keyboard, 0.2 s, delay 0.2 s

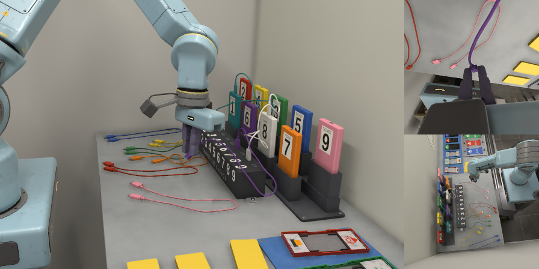R -19 285 787, -5 100 -4, 67 0 -74, 11. Base. Camera 1212, 1 31 95, 100 -3 0

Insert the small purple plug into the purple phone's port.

> d12 r16 w43 i4 e3 l6 x11
